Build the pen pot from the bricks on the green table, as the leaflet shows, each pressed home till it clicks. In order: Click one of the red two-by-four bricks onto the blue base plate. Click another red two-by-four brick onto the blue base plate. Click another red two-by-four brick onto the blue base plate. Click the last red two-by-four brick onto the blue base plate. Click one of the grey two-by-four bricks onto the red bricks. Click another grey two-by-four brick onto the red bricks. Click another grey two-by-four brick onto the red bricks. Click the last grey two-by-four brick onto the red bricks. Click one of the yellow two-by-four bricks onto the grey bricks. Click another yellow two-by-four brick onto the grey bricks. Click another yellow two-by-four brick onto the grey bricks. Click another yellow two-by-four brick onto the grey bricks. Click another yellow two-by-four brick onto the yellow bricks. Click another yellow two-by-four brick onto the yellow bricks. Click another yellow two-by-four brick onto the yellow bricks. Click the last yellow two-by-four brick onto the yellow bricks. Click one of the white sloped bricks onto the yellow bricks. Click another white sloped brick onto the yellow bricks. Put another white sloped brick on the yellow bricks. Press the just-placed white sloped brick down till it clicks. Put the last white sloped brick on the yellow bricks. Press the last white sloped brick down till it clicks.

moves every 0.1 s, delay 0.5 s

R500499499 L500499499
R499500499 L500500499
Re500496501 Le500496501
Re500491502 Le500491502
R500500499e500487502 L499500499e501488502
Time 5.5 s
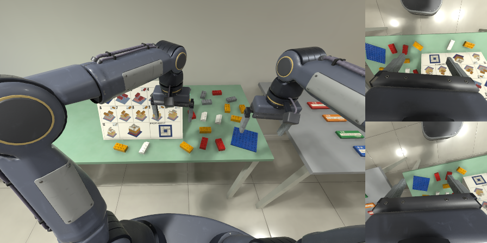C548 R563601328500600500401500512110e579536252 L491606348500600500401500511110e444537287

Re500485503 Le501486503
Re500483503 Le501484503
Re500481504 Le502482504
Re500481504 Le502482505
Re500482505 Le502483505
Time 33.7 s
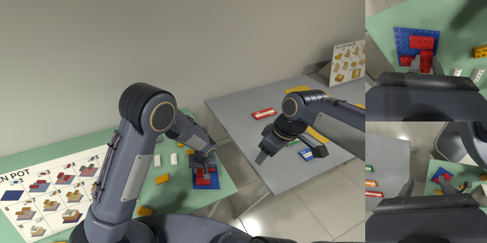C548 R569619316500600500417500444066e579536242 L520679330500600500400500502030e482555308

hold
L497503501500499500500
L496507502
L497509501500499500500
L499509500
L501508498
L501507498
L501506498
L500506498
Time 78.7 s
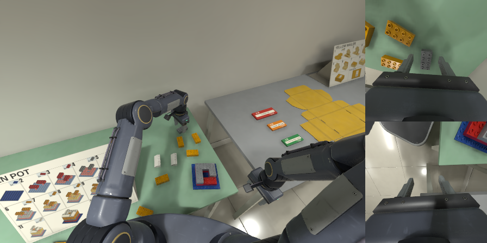C548 R573670301500600500460500592067e573538272 L496682401500600500440500580066e461592338

L500499499
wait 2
L501509500500500500460
L501518501500501500460
L500514501500501500460
L499504500500501500460
L499499499500500500460
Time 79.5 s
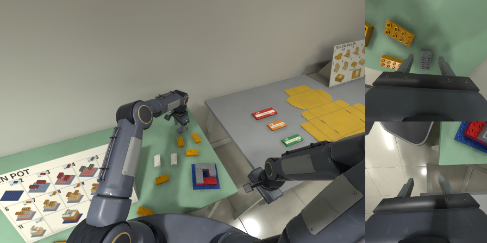C548 R573670301500600500460500592067e573538273 L497682401500600500440500580066e461592338

L500499499500500500468
L500499499
L500497499
L500488498
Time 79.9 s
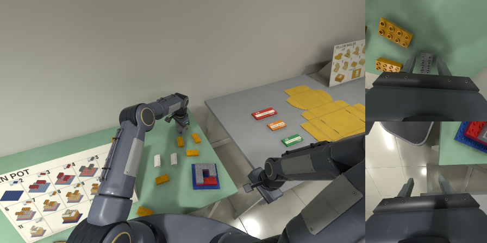C548 R573670301500600500460500592067e573538272 L497688401500600500441500580039e462596339

L502478493500501500500
L509471475500505500500
L517471457500510500500
L521479445500513500500e494458483
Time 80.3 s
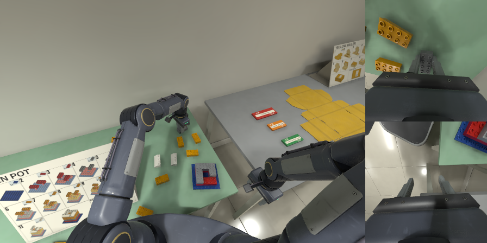C548 R573670301500600500460500592067e573538273 L497688401500600500441500581030e462596339

L523489440500513500500e497467484
L523494439500513500500e503472483
L524494437499514500500
L524494437499515500500
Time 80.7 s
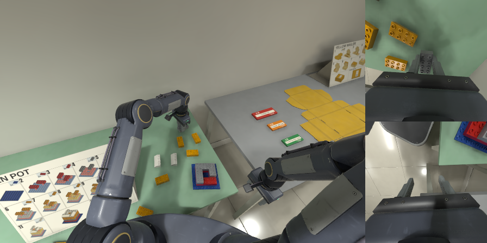C548 R573670301500600500460500592067e573538272 L500678394500600500445500584030e460582334

L524494439499514500500
L525494437499514500500
L523495440500513500500
L521498443500513500500
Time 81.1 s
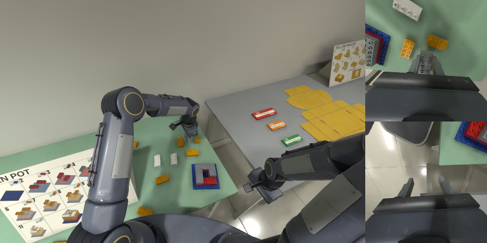C548 R573670301500600500460500592067e573538273 L510673368500600501463499593030e461568326

L520501447500512500500
L514506463499508500500
L507510480499505500500
L502507492
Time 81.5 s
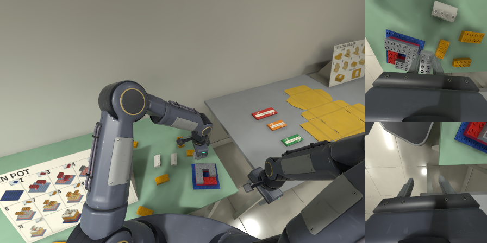C548 R573670301500600500460500592067e573538273 L520671341500600500484500599030e467559319

hold
hold
hold
hold
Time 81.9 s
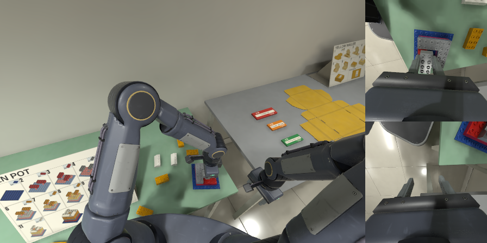C548 R573670302500600500460500592067e572538273 L527673323500600500499500600030e474558315

L499499500
L498499500
hold
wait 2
L501505499500499502500
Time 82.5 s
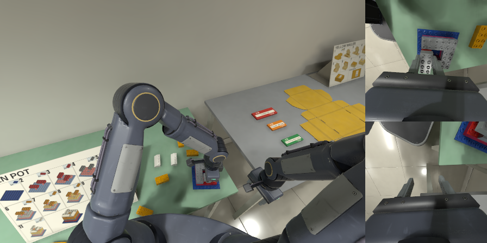C548 R573670301500600500460500592067e572538273 L528674321500600500500500600030e475558315

L503511498500498504500
L503512498
L500510499501500501500
L498508501
L497507501500500500500
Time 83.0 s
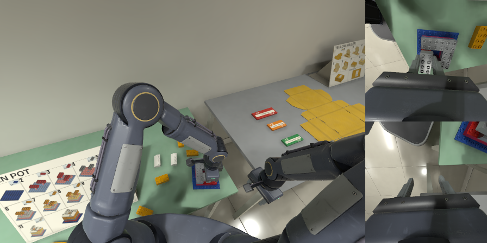C548 R573670301500600500460500592067e573538273 L528674322499600500500500600030e476559315

L498506501
L497508501
L497510500
L497513500500499502500
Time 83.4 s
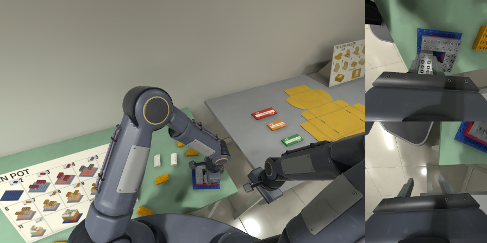C548 R573670301500600500460500592067e572538273 L528679321496600500498500600030e480562316

L498516499500499503500
L499518499500499503500
L499518499500500503500
L500513498500500503500
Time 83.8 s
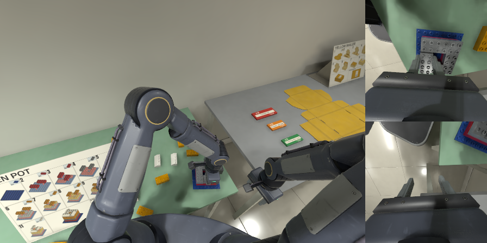C547 R573670302500600500460500592067e573539274 L528680322497600500498500600030e480562317

L500513498500500503500
L499513499500500503500
L498507499
L497502500500500499500
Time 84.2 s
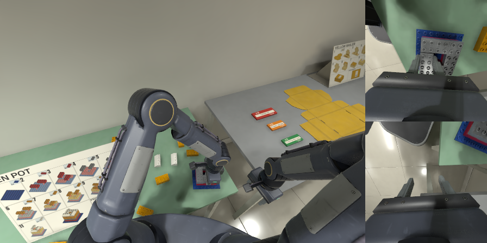C547 R573670302500600500460500592067e573539274 L528682322494600500498500600031e483564317

L497501500
hold
hold
hold
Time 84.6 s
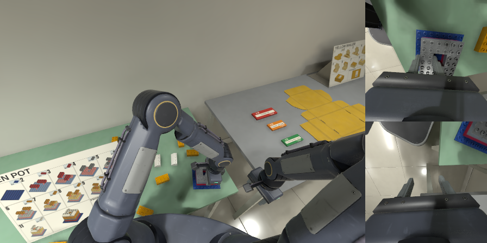C547 R573670302500600500460500592067e573539274 L529682322490599500498500600031e484564316

L499500499500500499535
hold
hold
L499499499
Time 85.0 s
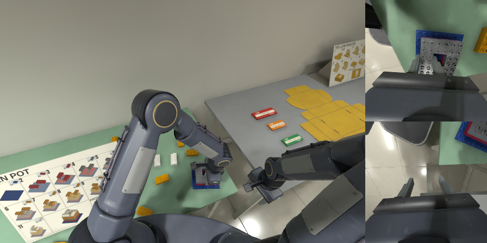C548 R573670302500600500460500592067e572538273 L528682322490600500498500600031e483564316

L499498499
L500495499
L500487500500500497500
L497480501500500495500
L481479509500501496500
R498499500 L462482519
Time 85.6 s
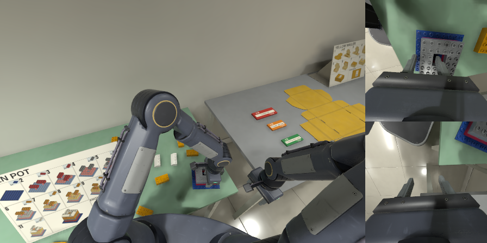C548 R573670301500600500460500592067e572538273 L528682322491600500498500600063e483564316

R492500507500501500500 L450490525500502499500e454492507
R483501515500503500500 L446497527500503499500
R471502527500505499500 L446501528500503500500
R462502536500507500500 L447501527500502500500
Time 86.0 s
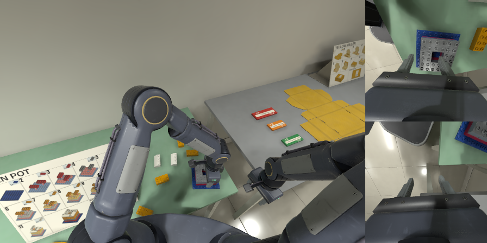C548 R573670301500600500460500592067e572538273 L525675324496600500499500600066e475559315

R457503541500507500500 L446501527500502499500
R456503542500508500500 L446501528500503499500
R456503542501508500500 L447501527500503500500
R455503543501508501500 L446501527501502500500
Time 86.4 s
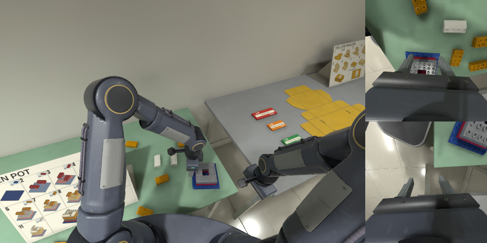C548 R566671309500600500464500593067e567540279 L503673336497600500502500600066e455556318

R454503543501507501500e472518523 L445501528501502500500
R455503543500507500500 L446501528500503500500
R457504542500508500500 L448500527500503500500
R457505542501508501500 L447500528500503499500
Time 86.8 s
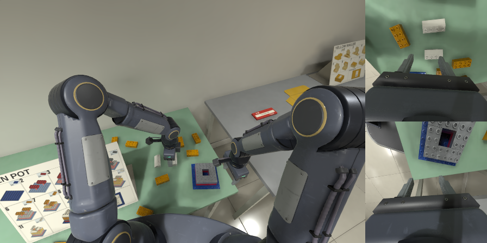C548 R548673327501600499475501597067e553544291 L480674348498600500506501600066e438557317

R461511537501507501500 L447502528
R467516531501505500500 L448504526501502500500
R480518520501503500500 L454509523501503500500
R492516509 L461514520
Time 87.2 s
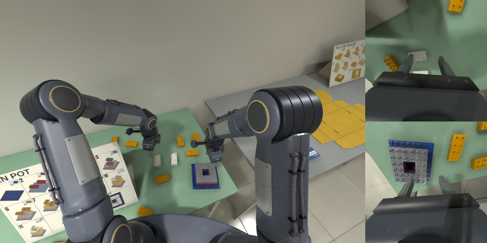C548 R528674346501600499487501599067e540553301 L456674360499600500510500599066e425560315

R500509502 L477515512500501500500
L491513505
L499508501
R501499499500501500500
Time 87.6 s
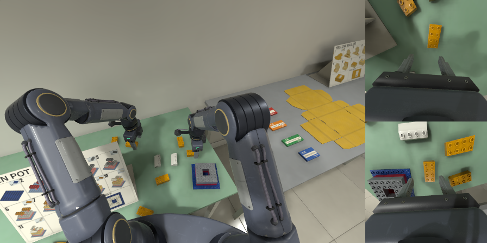C548 R514680360501600499495501600067e529564309 L434677372500600500514500599066e414567316

L501499499
hold
R501499499
hold
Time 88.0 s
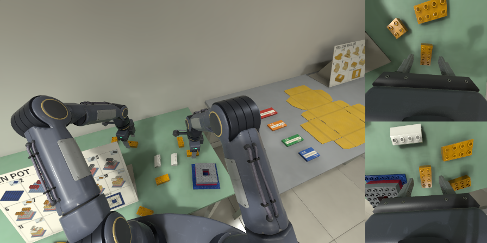C548 R514683361500600500495500600067e529566310 L428682376500600499515500599066e412573318

L502499499
R502499499
L502498499
R501499499
L501499499
hold
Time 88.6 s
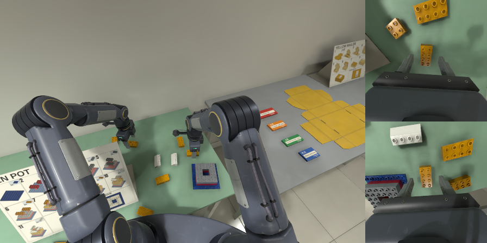C548 R514683361500600500496500600067e529566310 L428682376500600500515500599066e412573318

R501504499500500500460
R500513499500500500460
R500515499500501500460
R500508499500501500460
R501501499501500501460
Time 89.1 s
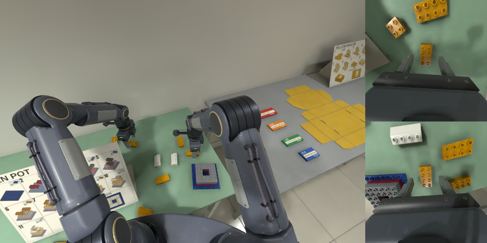C548 R514683361500600500496500600067e529566310 L428682376500600500515500599066e412573318

R501499499501500501467
R501499499500500500500
hold
R501495499
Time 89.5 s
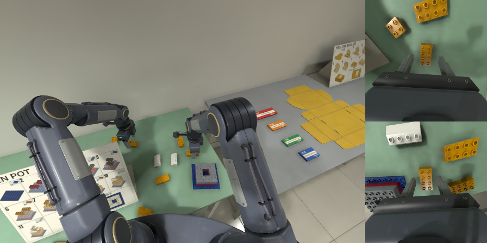C548 R514687360500600499497501600041e528569312 L428682376500600500515500599066e412573318

R501487498
R505477493
R513468483
R522467472500501500500
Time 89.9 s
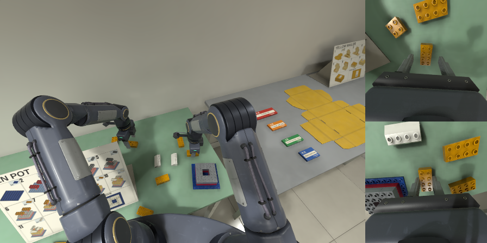C548 R514687360500600500497500600031e528569312 L428682376500600500515500599066e412573318

R529473463
R531484461499501500500
R530492463499501500500
R523499471
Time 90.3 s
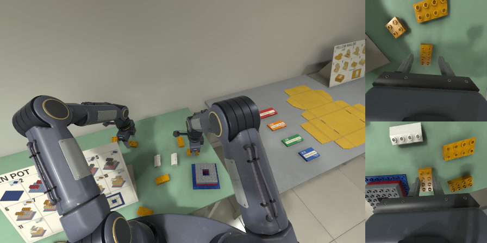C548 R515681359500600500497500600031e531561307 L428682376500600500515500599066e412573318

R513505483
R506506492
hold
hold
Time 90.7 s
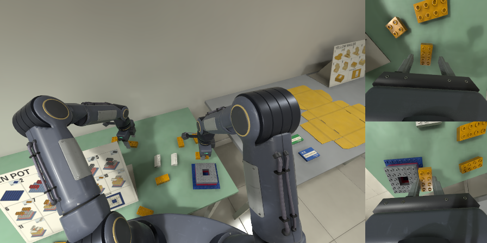C548 R527671343500600500498500600031e539549296 L428682376500600500515500599066e412573319

hold
hold
hold
R500500500
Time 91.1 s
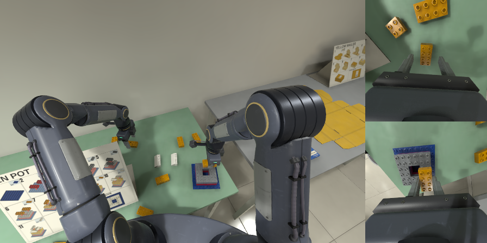C548 R532673337500600500498500600031e541548295 L428682376500600500515500599066e412573319

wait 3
R500502499501501500500
R500505499
R500505499500501500500
R500504499
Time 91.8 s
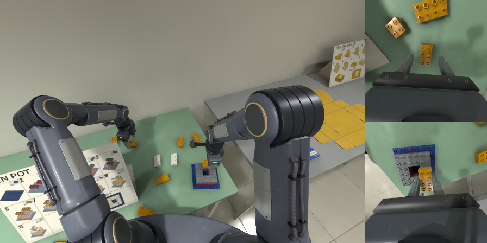C548 R532673337500600500498500600031e541548296 L428682376500600500515500599066e412573319

R500504499
R501505499
R501506498
R501508498
R501511497
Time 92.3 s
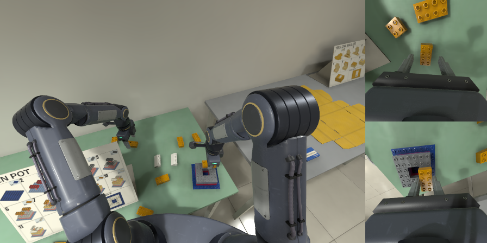C548 R531675337500600500500500600031e540549297 L428682376500600500515500599066e412573319

R502512497
hold
hold
R501506497
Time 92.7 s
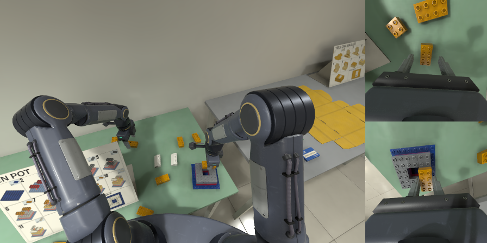C548 R531676338500600500500500600031e539550298 L428682376500600500515500599066e412573319

R501502498
R501501499
hold
hold
hold
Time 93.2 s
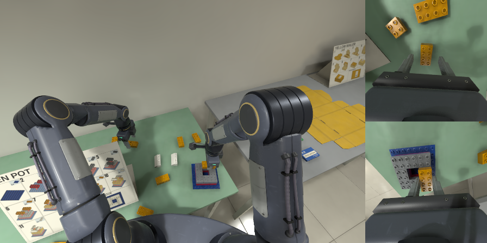C548 R531676338500600501500499600031e540550298 L428683376500600500515500599066e412573319

R501500498499500500536 L500509499500499500460
L500517499500498500460
R501499499 L500513499500498500460
R501499499500500500500
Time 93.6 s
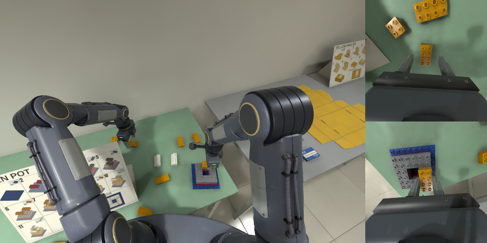C548 R531676338500600500500500600031e539550298 L428682376500600500515500599066e412573319

R501498499 L501499499501500500460
R501495499 L501499499501500500460
R500488499 L501499499500500501466
R502481498500498500500e509490489 L501497499
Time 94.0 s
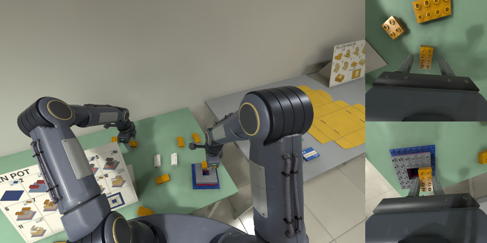C548 R531676337500600500500500600032e540550298 L428687376500600499513500599063e412576320

R510480491500488500500 L502488498
R518483484500477500500 L505477496
R523490480500470500500 L519468489
R524496479500469500500 L535466481500499500500
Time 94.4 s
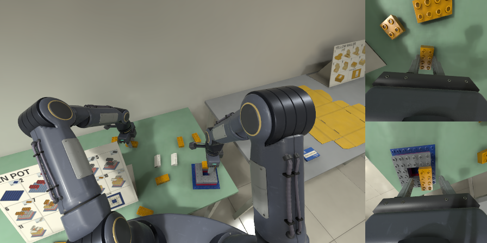C548 R531674337500600500500500600067e540549296 L428687376500600500513500599030e412575320

R525500479500468500500 L548474474500498500500
R525501479500468500500 L554485469499498500500e518481494
R524501479500469500500 L555492468499498500500
R524501479500468500500 L557494467500497499500
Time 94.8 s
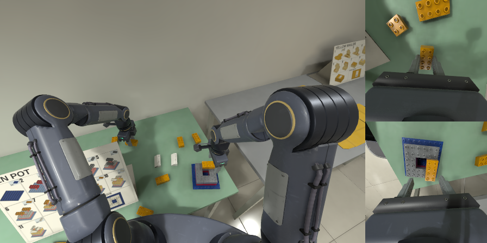C548 R538667332500600500471500596067e550543290 L431679374500600500513500599030e414569317

R525501479500468500500 L558494467500497499500
R524501479500468500500 L557494468500498500500
R524502478500468500500 L557494468500498500500
R524502479500469499500 L555495468499498500500
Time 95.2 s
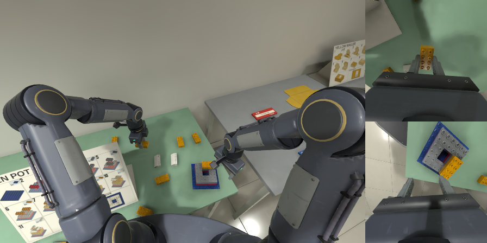C548 R548668323500600500430500571067e561541285 L453671362499600500510500600030e422559313

R524501479500468499500 L556494467499498499500
R523501479500469500500 L556494467500497499500
R522501480500471500500 L556494468
R519501483500475500500 L556495468500498500500
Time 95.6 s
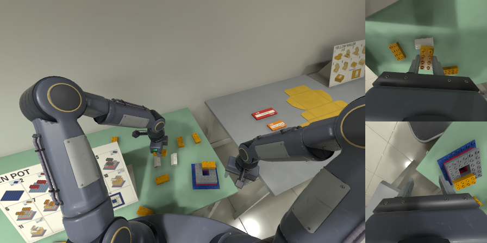C548 R558668314499600500405499530067e571541279 L478669348499600501506499600030e435554313

R513500488500482499500 L552498470500498500500
R507500493500489499500 L546502473500498500500
R503500496499495500500 L531506482
L517509490500499499500
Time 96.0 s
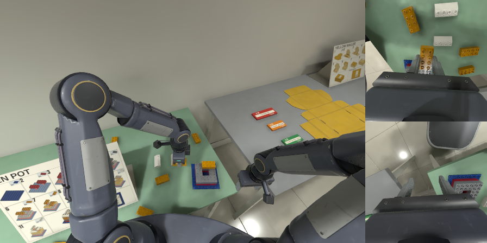C548 R568669305499600500401500484067e579540272 L502667334500600500502500600030e451552314

R499499500 L507506496
hold
hold
hold
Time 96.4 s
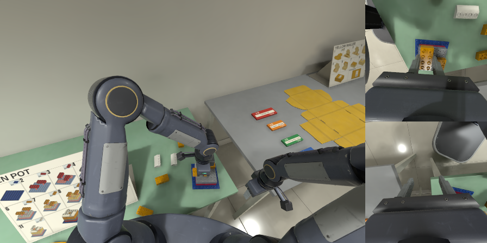C548 R572670302500600500406500465067e582540269 L521668323499600500500500600030e467554313

L499500499
hold
R498499499
hold
hold
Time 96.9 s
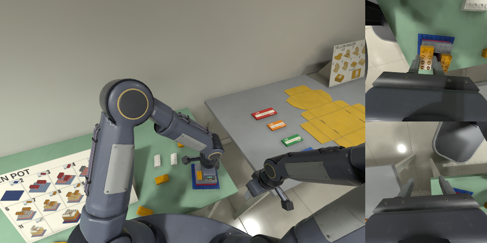C548 R572669302500600500406499465067e582540269 L523669322500600500499500600030e469555313

hold
L499505500
L498511500
L498511499
L499508499
L500506499
L499504499
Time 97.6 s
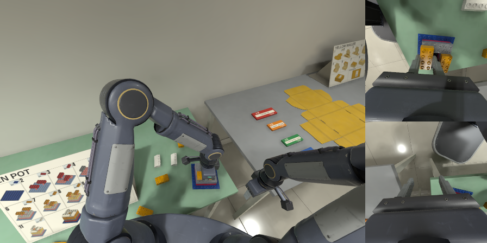C548 R572669302500600500406499465067e582540269 L523670322500600500499500600030e470555313

L499504499
L499505499
L499506499
L498508499
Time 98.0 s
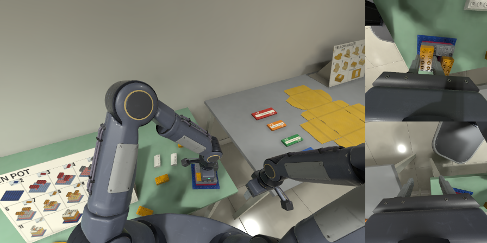C548 R572669302500600500406499465067e582540269 L523674322500600500499500600030e472557315

L498511498
L498511498
L498510498
hold
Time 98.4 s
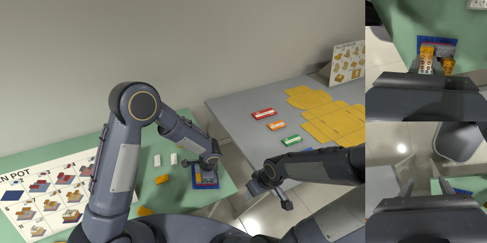C548 R572669302500600500406499465067e582540269 L523676322500600500499500600030e473558315

L498506499
L499501499
hold
L499500499
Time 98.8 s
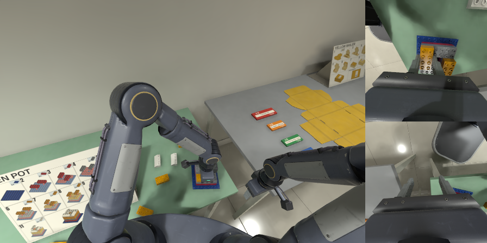C548 R572670302500600500406499465067e582540270 L523677322500600501499499600030e473558316

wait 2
L499500499499499500536
hold
L499499499
L499499499500500500500
L499497500
L500495500
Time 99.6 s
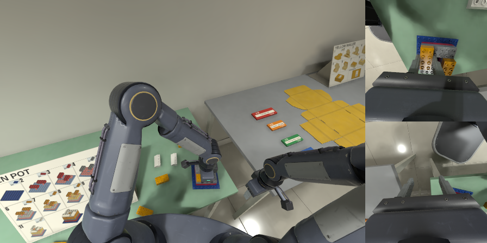C548 R572669302500600500406499465067e582540269 L523676322500600500499500600030e473558315

L500488499
L496482499
L478483501500496500500
L459489503500491500500e466487493
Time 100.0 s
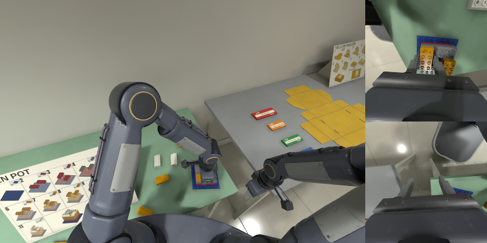C548 R572669302500600500406499465067e582540269 L523676322500600500499500600052e473558315

L448498504500488500500e464489494
L444506504500487500500
L442511504500486500500
L444514504500487500500
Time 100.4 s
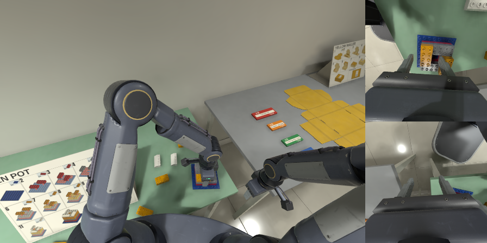C548 R572669302500600500406499465067e582540269 L521671322500600500498500600066e467554313

L450518504500489501500
L460521503500491501500
L477520501500495500500
L489516500500498500500
